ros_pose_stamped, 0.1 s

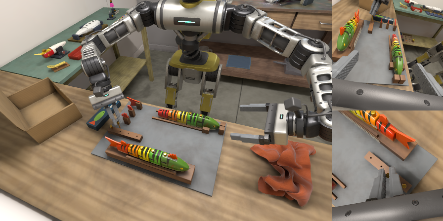R 567 -139 94, 33 38 -87, 76 -65 0, 9. L 508 276 165, -12 -92 -38, -99 13 0, 110. Base. Camera 899 217 595, -63 -29 -72, -34 94 -7
right_pose: {position: {x: 0.5665, y: -0.1388, z: 0.0935}, orientation: {x: -0.877, y: -0.405, z: -0.236, w: 0.106}}
right_gripper: {position: 0.0086}
left_pose: {position: {x: 0.5078, y: 0.2762, z: 0.1649}, orientation: {x: 0.548, y: -0.623, z: 0.368, w: 0.418}}
left_gripper: {position: 0.1100}
base: {forward: 0.0000, left: 0.0000, turn_left: 0.000}

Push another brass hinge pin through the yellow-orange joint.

right_pose: {position: {x: 0.5508, y: -0.1153, z: 0.1095}, orientation: {x: -0.864, y: -0.432, z: -0.232, w: 0.114}}
right_gripper: {position: 0.0000}
left_pose: {position: {x: 0.5078, y: 0.2763, z: 0.1648}, orientation: {x: 0.548, y: -0.623, z: 0.368, w: 0.418}}
